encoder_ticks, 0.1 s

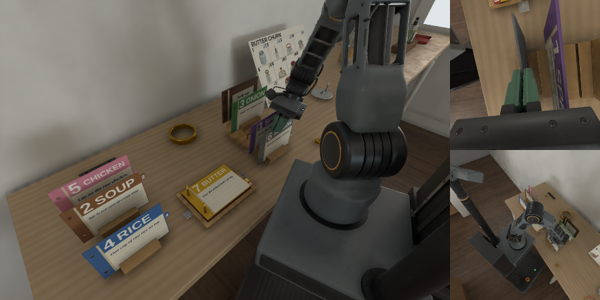R joints 59 22 128 28 54 -151, 271 -215 979, 17 47 -87, 94 -34 0, 2. Torso joints 575. Base. Camera 134 418 1445, 35 -65 -67, -89 -46 -1
2724,2301,3500,2371,2663,326,2,575,0,0,2048

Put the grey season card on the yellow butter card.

2723,2275,3502,2363,2684,340,0,575,0,0,2048
